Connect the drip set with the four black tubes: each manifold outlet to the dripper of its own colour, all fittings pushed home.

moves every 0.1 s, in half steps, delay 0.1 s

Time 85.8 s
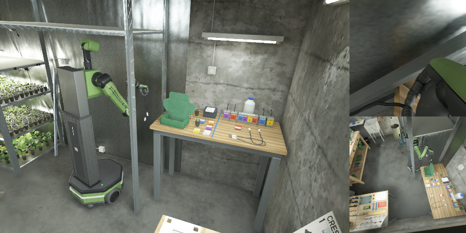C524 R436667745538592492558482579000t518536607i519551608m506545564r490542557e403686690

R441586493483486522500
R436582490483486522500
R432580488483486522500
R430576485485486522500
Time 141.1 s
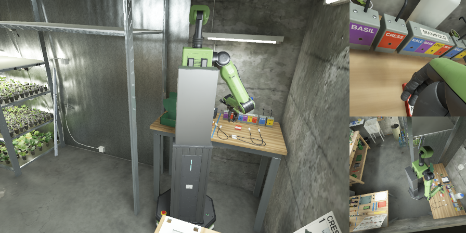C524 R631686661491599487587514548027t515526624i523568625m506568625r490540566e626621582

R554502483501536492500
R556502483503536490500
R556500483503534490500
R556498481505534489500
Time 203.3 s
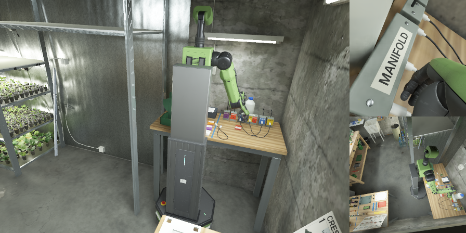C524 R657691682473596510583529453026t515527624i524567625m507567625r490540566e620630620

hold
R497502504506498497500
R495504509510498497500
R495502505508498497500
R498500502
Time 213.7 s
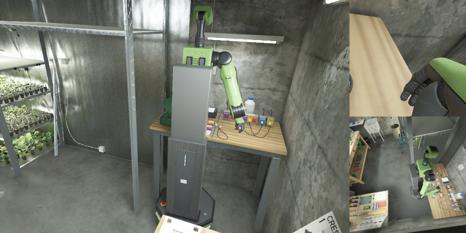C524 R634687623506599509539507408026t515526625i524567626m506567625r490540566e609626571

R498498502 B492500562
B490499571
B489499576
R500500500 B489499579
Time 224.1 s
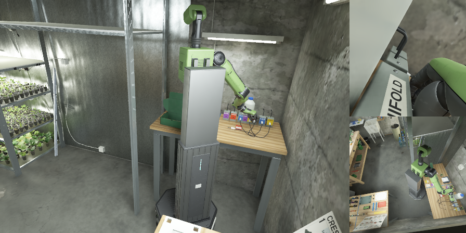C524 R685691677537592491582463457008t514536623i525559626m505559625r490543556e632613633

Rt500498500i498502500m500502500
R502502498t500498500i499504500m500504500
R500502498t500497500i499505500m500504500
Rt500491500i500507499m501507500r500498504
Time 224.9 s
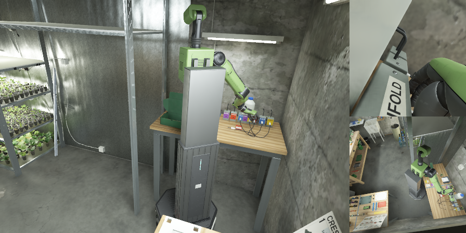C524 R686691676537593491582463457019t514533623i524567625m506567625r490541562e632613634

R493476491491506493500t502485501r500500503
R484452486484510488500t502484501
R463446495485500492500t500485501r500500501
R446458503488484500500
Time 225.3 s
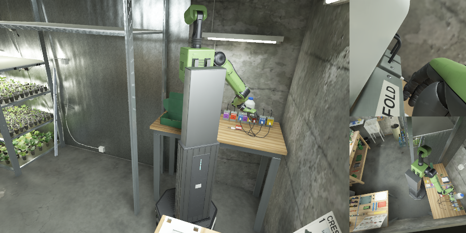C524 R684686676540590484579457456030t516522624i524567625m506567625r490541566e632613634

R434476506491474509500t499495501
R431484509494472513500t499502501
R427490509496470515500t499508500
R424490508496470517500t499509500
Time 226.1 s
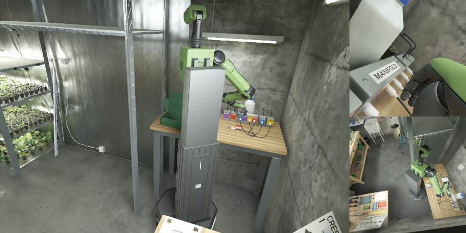C524 R653679678529595490595471495026t515526625i524567625m507567625r490541566e638609621

R428480485496474515500
R440482485498478512500
R463488491497488508500
R483496496
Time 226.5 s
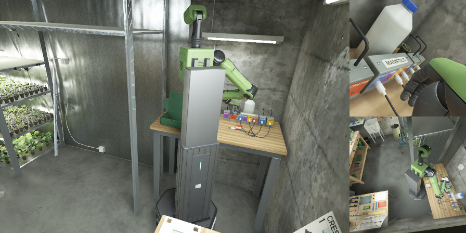C524 R639674675521597492597480513026t515526625i524567625m507567625r490541566e640606616

hold
R500502502500500500500
hold
R500500500 B500500492
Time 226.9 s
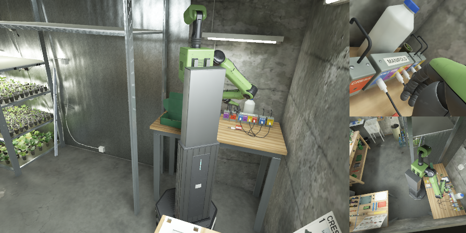C524 R638674675521597491597481513026t515526625i524567625m507567625r490541566e640607616

B500500477
R500500498 B500500459
B500500445
R501500496 B500500435
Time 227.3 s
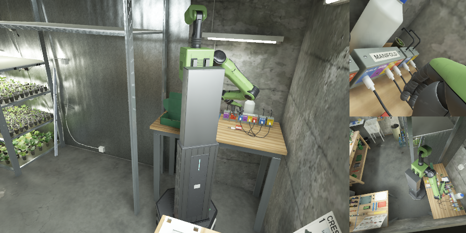C524 R645674667520597489598481506026t515526625i524567625m507567625r490541566e641607610

B500500429
R500500498 B500500427
B500500430
B500500436
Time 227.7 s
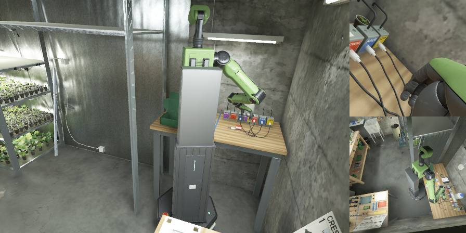C524 R658674644517597486597481486026t515526625i524567625m507567625r490541566e643606589

B500500447
B500500461
B500500478
R499498504
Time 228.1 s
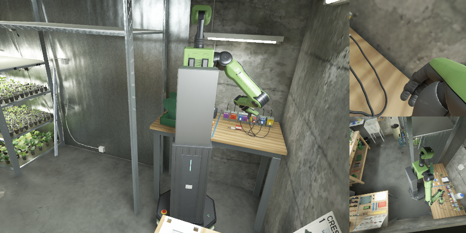C524 R665674626515597483594481472026t515526625i524567625m507567625r490541566e642606573

hold
hold
hold
R500500500
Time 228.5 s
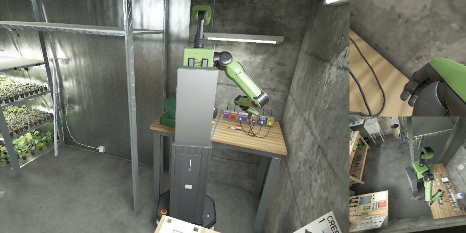C524 R665674626515597483594481472026t515526625i524567625m507567625r490541566e642607572

hold
hold
R493508511499486506500
R488516520500474512500
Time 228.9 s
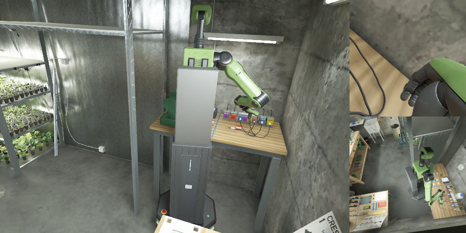C524 R665674626515597483594481473026t515526625i524567625m507567625r490541566e642607572

R485520524498466516500
R483520526498466514500
R481520527500466514500
R481518525500466514500
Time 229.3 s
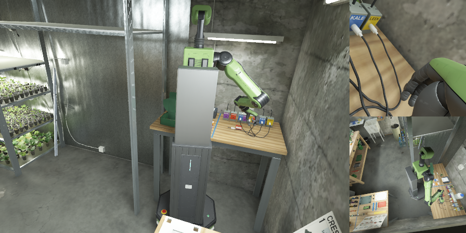C524 R662678632508598484600491496026t515526625i524567625m507567625r490541566e641606571

R479516525500464512500
R479516525502464512500
R479514523501464510500
R479512523501464510500
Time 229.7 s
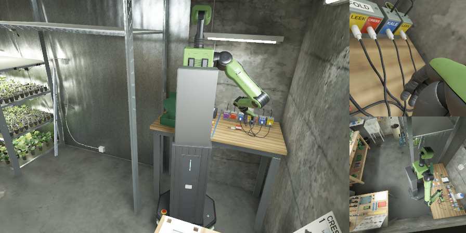C524 R658682637503599486598500521026t515526625i524567625m507567625r490541566e641606570

R477510523501464508500
R475510523503464508500
R475510523503464508500
R474508521503464506500
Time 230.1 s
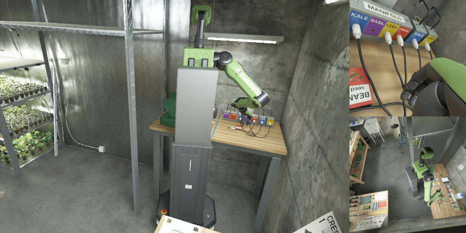C524 R653684642501599487589505546026t515526625i524567625m507567625r490541566e641605568

R474506519504464503500
R474504519504464503500
R474502519506464503500
R472502520506464501500
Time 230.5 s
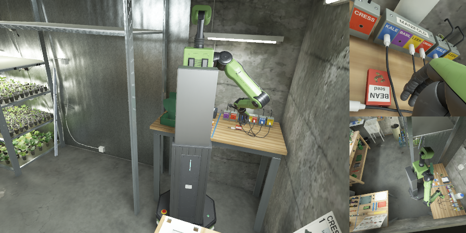C524 R648685646501599490574506567026t515526625i524567625m507567625r490541566e640605567

R472500520506464501500
R472498520508464501500
R472496518508464499500
R472496516508464499500
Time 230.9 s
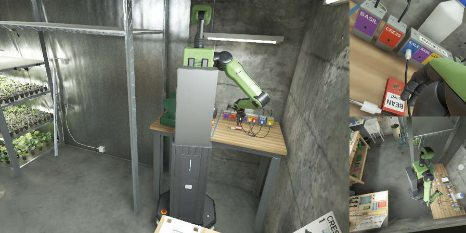C524 R642685651503600496554502584026t515526625i524567625m507567625r490541566e640604566

R472496516510464499500
R474494515510468497500
R483496510506480497500
hold
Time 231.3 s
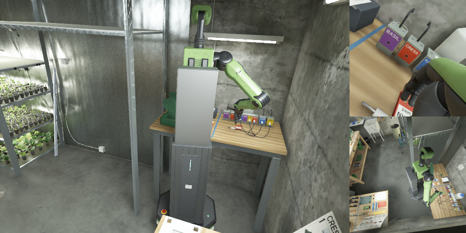C524 R637684654505600503532496595026t515526625i524567625m507567625r490541566e640604564

hold
hold
R496526502503510506500
R493552505503518512500
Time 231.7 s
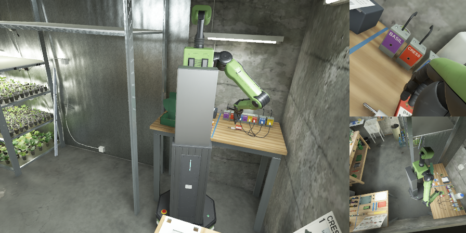C524 R637685654505600503531496595026t515526625i524567625m507567625r490541566e639604564

R491562505503522512500
R495554505499518508500
R498542502499514506500
R500532500499510504500
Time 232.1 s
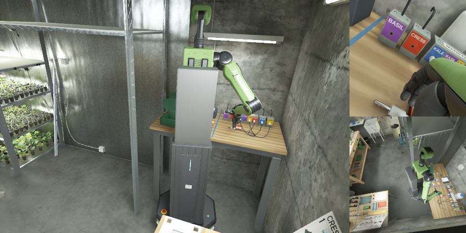C524 R635696655498600504545497589026t515526625i524567625m507567625r490541566e629614565

R502518500498506502500
hold
hold
hold
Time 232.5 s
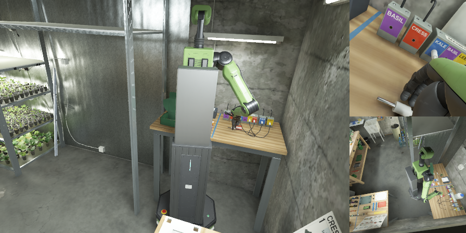C524 R635699655497600504548498588025t515527624i524567625m507567625r490541566e626617566

Rt500504500i500497500m500496500
Ri500496500m500495500
R504504499t500505500i500496500m500495500
Rt500505500i500496500m500495500
Rt500506500i500496500m500495500
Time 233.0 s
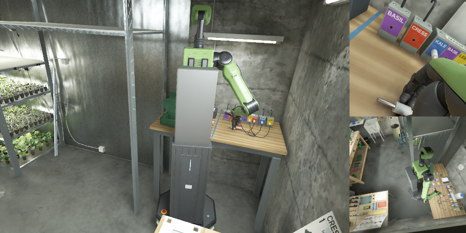C524 R634699655497600504548499588018t515529625i524563625m507562625r490541566e626617566

R506506503t500506500i500496500m500495500
Rt500502499i500495500m500499500
Ri500495500m500500499
Rt500502499i500495500
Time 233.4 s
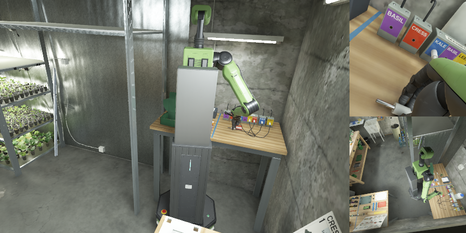C524 R635699655497600504548498588014t515530625i524558625m507559626r490541566e626617566

hold
Rt501513497i499496498m499494498r500500499
R504502501t502524492i497492496m499490496r500500497
R504478503499494496500t503532487i497488494m499487494
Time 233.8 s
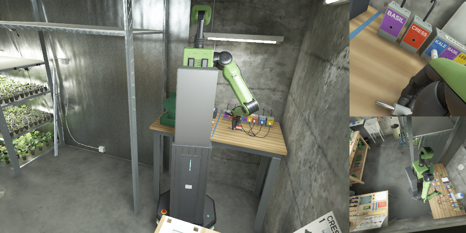C524 R635699655497600503548499588012t515530625i524556625m506558625r490541565e626617566

R505450505501488494500t503529488r500500497
R501426506499488492500t502520493i498490496m500491496r500500497
R499426508497496494500t502519494
R500450514498512500500r500500497
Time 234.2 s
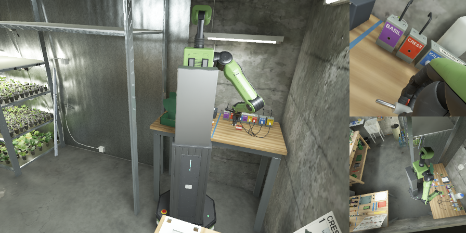C524 R635688655501600503542497591010t515533624i524556625m506558625r490541561e632611564

R502480518499528506500r500501497
R503498520499536510500
R503502520499536510500t503520493r500501497
R505504520499536510500
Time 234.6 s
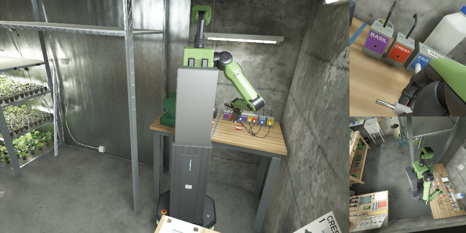C524 R636684659497600502559500581010t515532624i524556625m507558625r490542558e634611567

R505504520499536510500
R505504520499536510500r500501499
R505504520499536508500
R505504520497538508500
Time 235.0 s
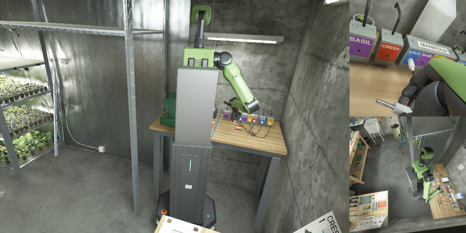C524 R636685663490599504578505563010t515532624i524556625m507558625r490542556e629618572

R504504518497538508500
R504502518497538508500
R504502518497536508500
R504504518497536506500
